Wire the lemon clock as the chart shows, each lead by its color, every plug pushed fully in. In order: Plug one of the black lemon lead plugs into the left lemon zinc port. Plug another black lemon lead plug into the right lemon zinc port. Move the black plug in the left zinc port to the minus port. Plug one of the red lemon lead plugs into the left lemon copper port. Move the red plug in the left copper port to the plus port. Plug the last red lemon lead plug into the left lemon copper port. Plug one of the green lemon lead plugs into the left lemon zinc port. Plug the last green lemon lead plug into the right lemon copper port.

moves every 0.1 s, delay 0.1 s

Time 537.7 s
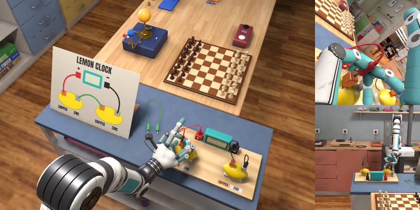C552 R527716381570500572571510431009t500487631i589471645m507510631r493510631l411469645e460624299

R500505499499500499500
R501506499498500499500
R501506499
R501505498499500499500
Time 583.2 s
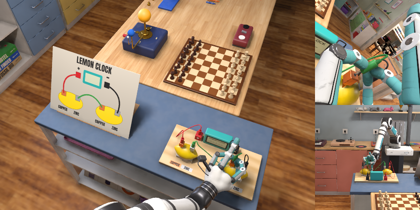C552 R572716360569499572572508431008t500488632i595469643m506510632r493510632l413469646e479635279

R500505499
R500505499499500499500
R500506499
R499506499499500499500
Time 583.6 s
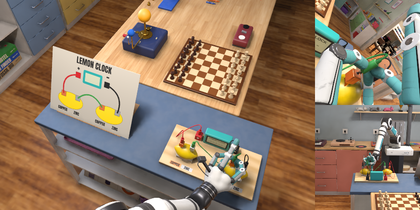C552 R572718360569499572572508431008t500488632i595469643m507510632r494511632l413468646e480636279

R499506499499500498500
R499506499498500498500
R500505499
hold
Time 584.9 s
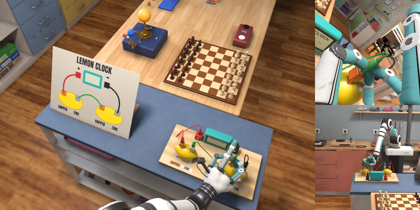C552 R572720360569498572572506431008t500488632i595469643m508510633r496511632l413468645e481638280

R500514498
R499513498
Rt500515488r504488490
R500513499
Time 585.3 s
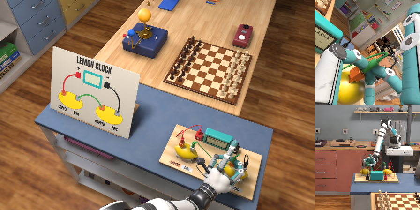C552 R572720360569498572572506431008t500488632i595469643m509510633r497511632l413468646e482638281

hold
hold
R500504498499500500500t500513490m491490491r501490492l498503500
R500498499500500499500t500511492i504499497m491491492r502492493
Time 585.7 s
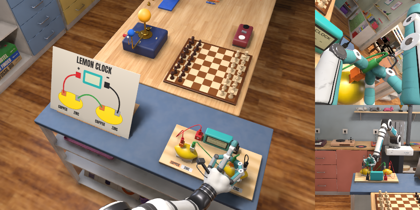C552 R572720360569499572572506431008t500488632i595469643m509510633r498511632l413468646e481638280

R500497499t500508494i507498495m493493494r501494495l492501496
Rt500503498i513496491m497498498r498498498l483498490
Rt500499500i519494485m500501500r496500500l482498490
Rt500499500i516495487r496500500l483498490
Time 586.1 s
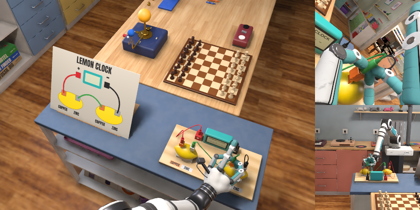C552 R572720360569498572572506431010t500487633i600468640m508511633r496512632l405466641e481638280

R500499499t500496499i509497492m502502499r494502500l487500491
R500500499t500496499r494502500l485500489
Ri503499497l483500487
R499501498m501502500r495502500l482499486
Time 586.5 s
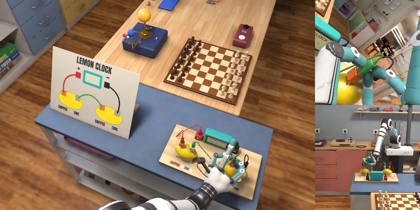C552 R572719360569497572572506431017t500483632i610464632m509513632r490514632l399465638e481638280

R498500498t500498500m502503500r496503500l482499485
R496498496l482500485
R493495493t500497500i503499497m502503500r499503500l481499483
R489493489r501501500l482499483
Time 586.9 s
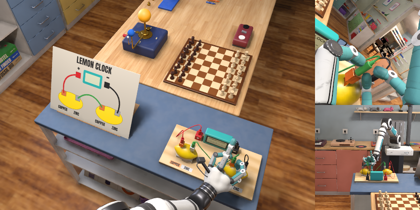C552 R572717359569497572572507431024t500481632i611464631m511515632r486516632l393465635e480637280

R486490485t500498500m502502500r501501500l484498484
R484490482t500498500m502502500r500501500l485497483
R485492483t500495500m504504500r498504500
R487496485t500492500m505507500r496507500l492497489
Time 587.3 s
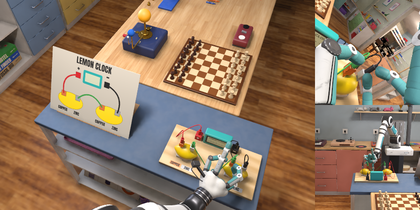C552 R565713353569498572572506431029t500477632i611464630m513518632r487518632l379463621e476629275

R485498483t500490502m506509502r494508502l497499496
R480498479l499499498
R474494473t500496501r497504501l500499500
R471490470l500499500
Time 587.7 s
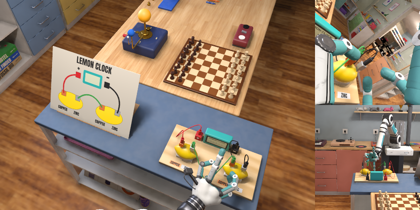C552 R559712346569497572572506431048t500468634i612464630m519526634r481525634l380463622e473626273

R472485469l499500499
R473482471l498500497
R476482476
R480484480
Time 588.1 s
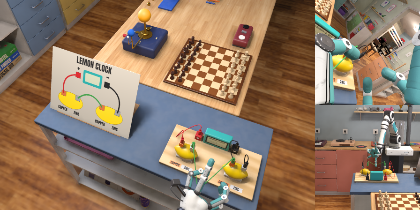C552 R548704334570496571572506430050t500467634i612464630m519527634r481527634l393465634e466618265

R484489484l486497486
R488492487l484496484
R494494493
Rl488497487
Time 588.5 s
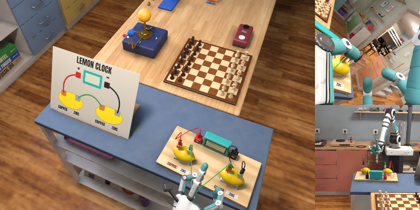C552 R543699329570496571572506430050t500467634i612464630m519527634r481527634l390464632e458612260

Rl488497486
hold
Rl488497486
Rl488497485
R499500501498499501500l488497484
R501498504499500500500l488497484
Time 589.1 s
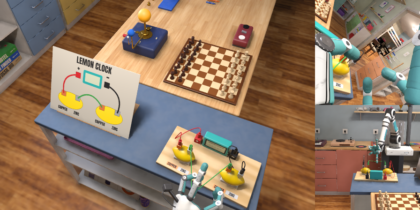C552 R543699329570495571571506430050t500467634i612464630m519527634r481527634l389464631e458612260

R503495507499500500500l488497483
R505493510l490497486
R506489513l492498488
R507487514l494498490
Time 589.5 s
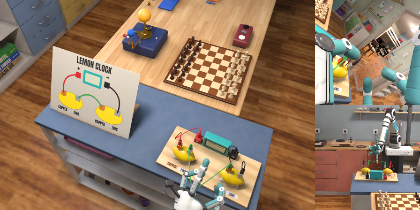C552 R545697332570495571571505430050t500467634i612464630m519527634r481527634l382462623e458613261

R506483513l496499492
R505482510l497499494
R504481507l498499495
R502482505l499499496
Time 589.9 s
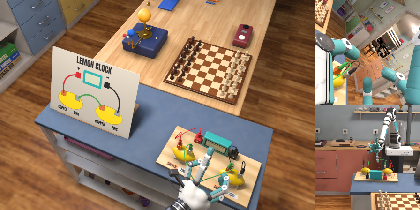C552 R548691338570495571571505430050t500467634i612464630m519527634r481527634l379462620e455611260

R501484503l501500499
R500489500l505501506
R500494499l506502506
Rl505501505
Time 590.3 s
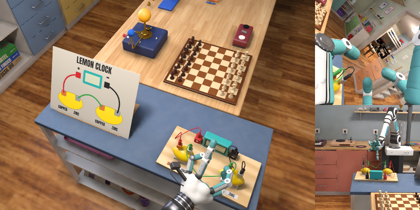C552 R548685340570496571571505430050t500467634i612464630m519527634r481527634l382462624e451609258

hold
hold
hold
hold
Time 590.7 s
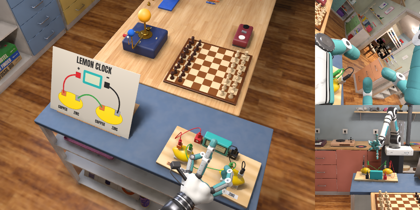C552 R548685340570496571572505430050t500467634i612464630m519527634r481527634l387463629e451609258

hold
hold
hold
hold
R498493498
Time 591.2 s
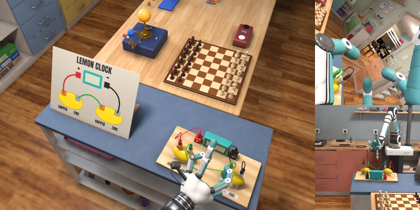C552 R548685340570496571572505430050t500467634i612464630m519527634r481527634l387463629e451609258

R495487495500500499500
R490482490
R487480486
R482480480
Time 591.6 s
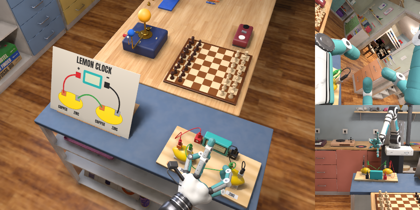C552 R545678336570495571571504430050t500467634i612464630m519527634r481527634l387463629e444606253

R478482476
R478486476
R482490480
R487493485
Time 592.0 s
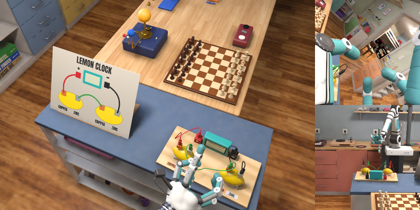C552 R536672327570495571572504430050t500467634i612464630m519527634r481527634l387463629e431603244

R491495490
R495497494
hold
hold
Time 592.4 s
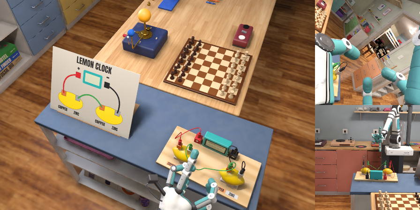C552 R533671324570495571572504430050t500467634i612464630m519527634r481527634l387463629e428603241

hold
hold
hold
R501499500
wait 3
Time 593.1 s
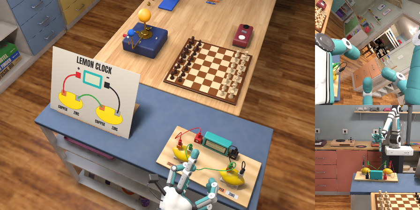C552 R533671325570495571572504430050t500467634i612464630m519527634r481527634l387463629e428603241

hold
hold
hold
hold
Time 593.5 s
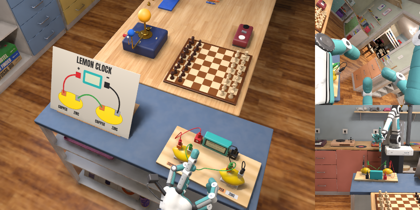C552 R533671325570495571572504430050t500467634i612464630m519527634r481527634l387463629e428603241

hold
hold
hold
hold
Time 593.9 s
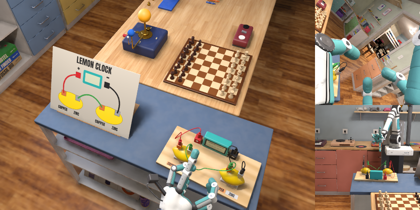C552 R533671325570495571572504430050t500467634i612464630m519527634r481527634l387463629e428603241

done
